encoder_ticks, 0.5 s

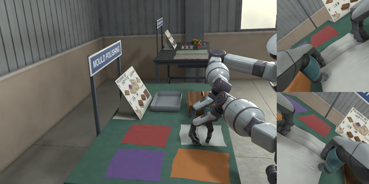R joints 136 33 -101 130 56 -85 100, 619 15 21, 0 0 -100, 100 1 0, 27, tips 22 35 154, 30 86 156, 6 78 155. L joints 115 67 -80 137 53 -81 72, 615 221 21, 0 0 -100, -100 -1 0, 32, tips 21 -27 154, 30 -79 155, 5 -79 155. Torso joints 293. Base. Camera 627 1549 733, 22 -92 -31, -98 -21 -6
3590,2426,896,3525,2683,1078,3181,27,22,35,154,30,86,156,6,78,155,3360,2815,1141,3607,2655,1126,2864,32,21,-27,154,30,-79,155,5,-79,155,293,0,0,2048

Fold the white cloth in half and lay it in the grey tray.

3588,2425,895,3523,2688,1081,3176,3,22,44,153,30,84,155,6,68,155,3356,2815,1138,3607,2644,1130,2867,10,21,-40,154,30,-70,155,6,-69,155,293,0,0,2048
